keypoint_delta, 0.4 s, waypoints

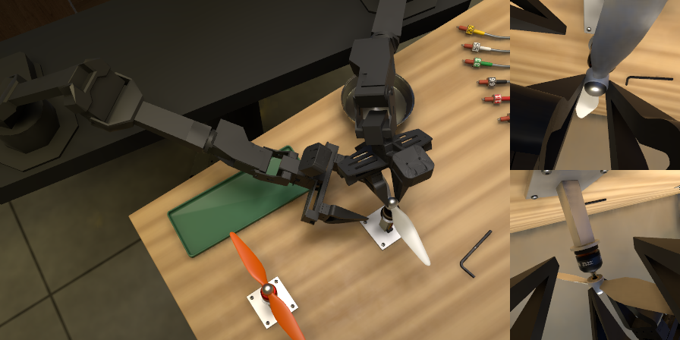R 120 869 352, 93 22 -31, 32 -2 95, 66. L 155 818 330, 20 85 -49, 92 1 40, 19. Camera 946, -9 90 43, 100 10 0

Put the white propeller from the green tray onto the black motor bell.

R500500500500500500500500500 L502500499496500498504500502
